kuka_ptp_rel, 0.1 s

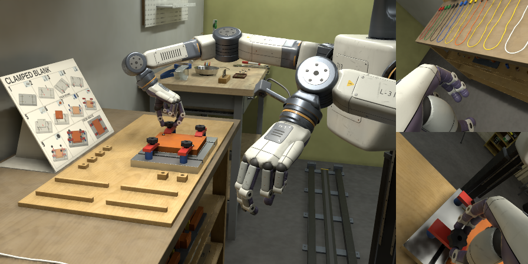R joints 98 38 -114 53 123 -114 -154, 548 -365 88, -3 1 -100, -98 22 3, 26, tips 14 26 124, 24 67 126, 6 66 125, -10 41 57, -22 41 52. L joints 86 81 -77 120 58 -85 71, 505 413 166, 4 0 -100, -85 -53 -4, 32, tips 15 -23 124, 23 -70 126, 6 -70 125, -10 -40 66, -22 -39 59. Torso joints 668. Base. Camera 752 1081 494, -20 -94 -29, -98 20 3

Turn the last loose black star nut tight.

R: PTP_REL {A1 -0.33, A2 3.51, A3 1.94, A4 2.13, A5 3.17, A6 4.57, A7 10.77}
R: GRIP(10.5)
R: SET_thumb({thumb_x -0.1, thumb_y 4.8, thumb_z -2.0})
R: SET_index({index_x 0.0, index_y -1.5, index_z -1.1})
R: SET_middle({middle_x 0.0, middle_y -1.9, middle_z -1.0})
L: GRIP(31.7)
